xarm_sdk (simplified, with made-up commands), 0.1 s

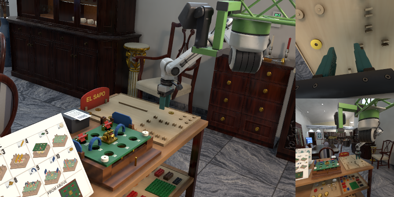R 764 -191 78, 0 0 -100, 0 100 0, 41. Base. Camera -2 1268 720, 48 -80 -35, -84 -54 8
arm.set_servo_cartesian([764.1, -190.9, 78.1, 179.9, 0.1, 180.0])
arm.set_gripper_position(369)
base.move(0.0, 0.0, 0.0)

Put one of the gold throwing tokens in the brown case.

arm.set_servo_cartesian([761.8, -237.0, 63.4, 180.0, 0.2, 179.9])
base.move(-0.2, 0.1, 0.0)
